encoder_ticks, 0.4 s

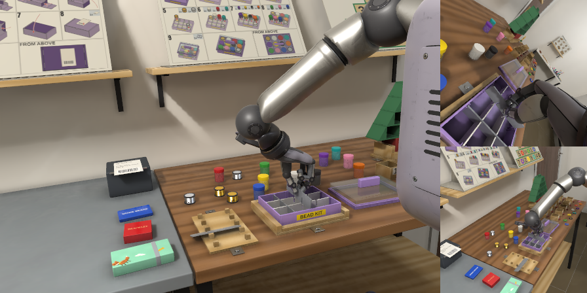R joints 109 0 43 80 -76 -88 157, 495 -55 64, 1 -8 -100, 1 -100 8, 0, tips 13 32 104, 20 44 105, 6 44 106, -9 35 51. Torso joints 763. Base. Camera -138 321 367, 92 -29 -26, -32 -95 -7
3284,2043,2534,2963,1184,1048,3840,0,13,32,104,20,44,105,6,44,106,-9,35,51,763,0,0,2048

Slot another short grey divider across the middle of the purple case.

3259,2036,2534,2914,1203,1032,3785,0,13,35,103,19,43,106,5,42,105,-9,35,51,763,0,0,2048
